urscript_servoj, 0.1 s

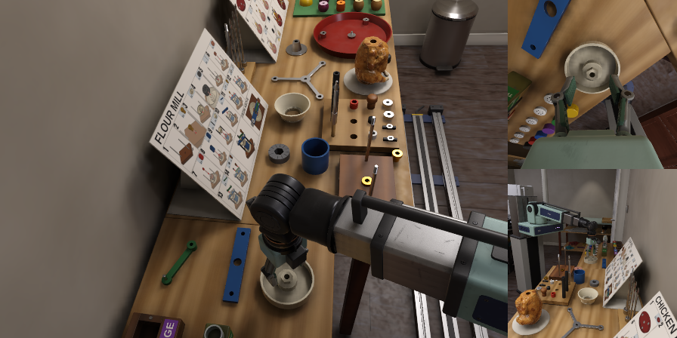R joints -9 81 70 37 0 -81 23, 605 85 69, 1 0 -100, -25 -97 0, 57. Torso joints 695. Camera 377 333 779, 48 -44 -76, -76 -64 -11
servoj([-0.1534, 1.4134, 0.070, 0.037, -0.0027, -1.4077, 0.4015])
rq_move(102)
set_torso([0.695])

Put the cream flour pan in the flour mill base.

servoj([-0.1537, 1.4055, 0.070, 0.037, -0.0019, -1.4002, 0.4018])
